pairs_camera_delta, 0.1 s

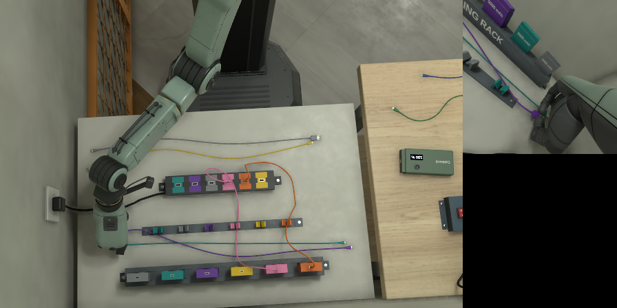R -305 214 1384, -18 20 96, 3 98 -20, 1, tips 22 41 129, 25 69 131, 8 53 79, -13 51 70. Base. Camera 2269, 0 -20 -98

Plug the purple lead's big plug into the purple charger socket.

position x=+1 y=-4 z=+15 rotation rx=+0.2 ry=+0.0 rz=-0.3 grip=-1 thumb thumb_x=+1 thumb_y=+10 thumb_z=-5 index index_x=+2 index_y=-10 index_z=-5 middle middle_x=+0 middle_y=+1 middle_z=-3 ring ring_x=+0 ring_y=+1 ring_z=-1 | base forward=+0 left=+0 turn_left=+0.0
